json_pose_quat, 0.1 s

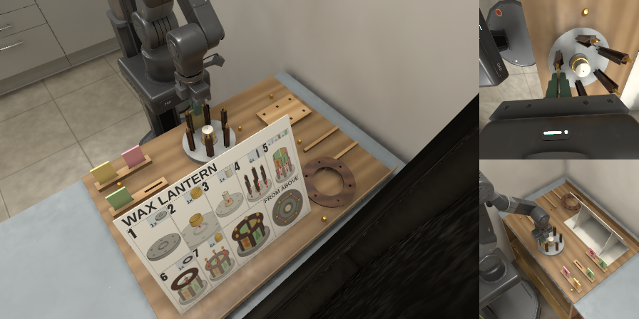R 384 -63 121, 0 0 -100, 100 0 0, 4. Base. Camera 944 -339 760, -44 35 -83, 61 79 1
{"arm": {"position": [0.384, -0.063, 0.121], "rotation": [0.001, -0.706, -0.708, 0.000], "gripper": 0.004}, "base": [0.000, 0.000, 0.000]}

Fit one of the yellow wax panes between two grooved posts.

{"arm": {"position": [0.383, -0.063, 0.114], "rotation": [0.000, -0.706, -0.708, -0.002], "gripper": 0.000}}
